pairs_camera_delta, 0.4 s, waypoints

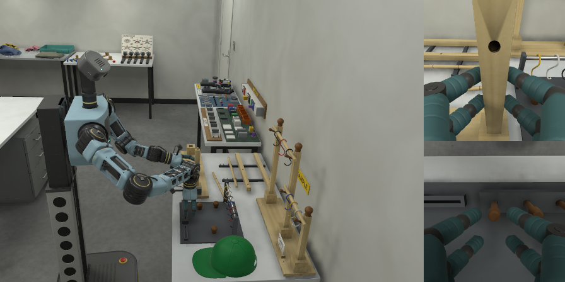R -104 324 1681, -4 91 42, -10 -42 90, 26, tips 19 -21 131, 19 21 131, -19 21 131, -19 -21 131. L -81 127 1838, 93 28 25, 12 43 -90, 17, tips 19 16 129, 19 -17 131, -19 -16 130, -19 16 130. Base. Camera 1060, 5 -91 -42

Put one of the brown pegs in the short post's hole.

R: position x=+1 y=+1 z=+0 rotation rx=-0.1 ry=+0.0 rz=+0.1 grip=-10 thumb thumb_x=+0 thumb_y=+5 thumb_z=+0 index index_x=+0 index_y=-6 index_z=+0 middle middle_x=+0 middle_y=-6 middle_z=+0 ring ring_x=+0 ring_y=+5 ring_z=+0 | L: position x=+1 y=+3 z=+2 rotation rx=+0.1 ry=+0.1 rz=-0.2 grip=-15 thumb thumb_x=-1 thumb_y=-28 thumb_z=-16 index index_x=+0 index_y=+43 index_z=-33 middle middle_x=+0 middle_y=+42 middle_z=-31 ring ring_x=+0 ring_y=-42 ring_z=-30 | base forward=+0 left=+0 turn_left=+0.0
